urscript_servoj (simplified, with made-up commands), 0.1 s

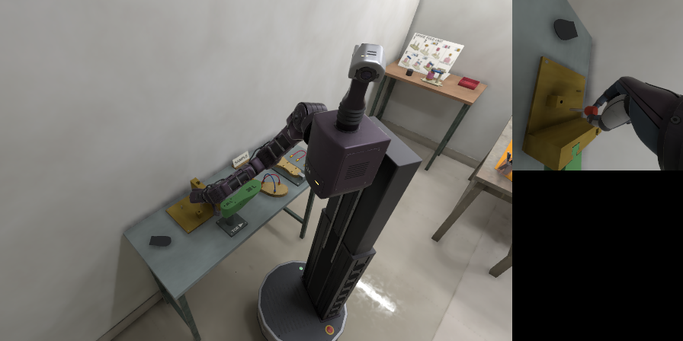R joints 12 28 -29 84 -20 -75 36, 460 -332 941, -17 -57 -80, 96 -27 -1, 5, tips 13 26 104, 13 50 106, 6 38 52, -8 35 47, -18 35 43. Torso joints 910. Base. Camera 495 529 1939, -24 -68 -70, -95 31 2
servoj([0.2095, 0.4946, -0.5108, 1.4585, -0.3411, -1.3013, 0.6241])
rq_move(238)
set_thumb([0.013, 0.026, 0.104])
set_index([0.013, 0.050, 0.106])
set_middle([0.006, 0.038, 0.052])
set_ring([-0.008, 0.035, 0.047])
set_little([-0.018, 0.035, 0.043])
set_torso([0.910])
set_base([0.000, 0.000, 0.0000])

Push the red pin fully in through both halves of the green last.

servoj([0.1655, 0.4778, -0.5388, 1.5327, -0.4551, -1.3541, 0.5167])
rq_move(255)
set_thumb([0.015, 0.043, 0.099])
set_index([0.016, 0.034, 0.099])
set_ring([-0.009, 0.034, 0.048])
set_little([-0.018, 0.034, 0.044])
set_torso([0.911])
set_base([0.000, 0.000, -0.0001])
